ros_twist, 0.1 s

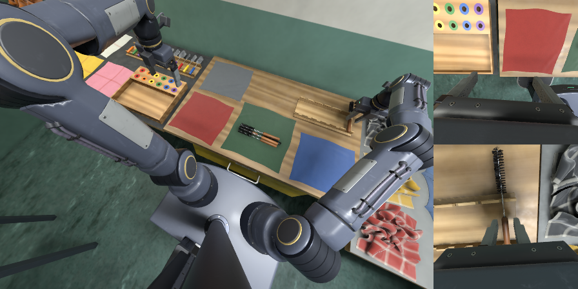R 694 -340 864, 10 1 -99, 8 -100 0, 30. L 326 427 1054, 0 0 -100, 0 -100 0, 110. Base. Head 30 66. Camera 24 30 1464, 35 20 -92, 50 -87 0

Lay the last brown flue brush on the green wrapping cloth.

right_twist: {linear: {x: -0.001, y: 0.001, z: -0.029}, angular: {x: 0.00, y: 0.00, z: 0.00}}
right_gripper: {position: 0.030}
left_twist: {linear: {x: 0.000, y: 0.000, z: 0.000}, angular: {x: 0.00, y: 0.00, z: 0.00}}
left_gripper: {position: 0.110}
cmd_vel: {linear: {x: 0.000, y: 0.000}, angular: {z: 0.00}}
head: {pan: 0.00, tilt: 0.00}
